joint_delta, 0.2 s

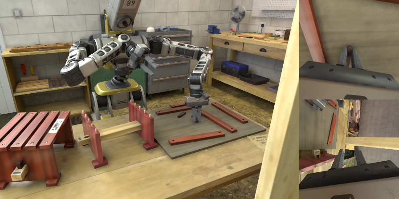R joints 80 18 -67 131 -144 97 -26, 410 41 312, 76 39 -51, 41 31 85, 32. L joints 69 61 -87 107 -111 69 34, 445 269 31, 18 -5 -98, -25 -97 0, 14. Torso joints 324. Base. Camera 1318 -362 580, -85 36 -38, 39 92 -2

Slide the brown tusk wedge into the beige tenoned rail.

R528469488487518497460500 L524498520508534537523486 B500500500
